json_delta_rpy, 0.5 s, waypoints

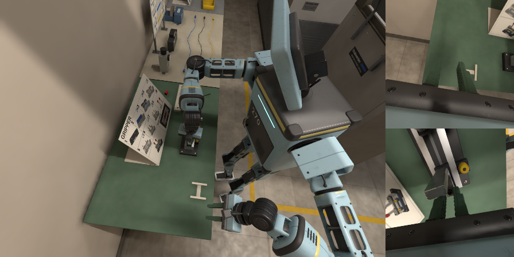R 412 -55 111, 0 0 -100, -91 42 0, 15. L 409 316 236, 62 -25 -74, -36 -93 0, 30. Base. Camera 539 392 984, -15 -51 -85, -98 20 6

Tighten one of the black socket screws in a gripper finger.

{"right": {"position": {"x": 0.3, "y": -0.6, "z": -0.7}, "rotation": {"roll": 0.0, "pitch": 0.0, "yaw": -0.1}, "grip": 0.00}, "left": {"position": {"x": 0.7, "y": 0.2, "z": 0.5}, "rotation": {"roll": 0.1, "pitch": 0.1, "yaw": -0.1}}}
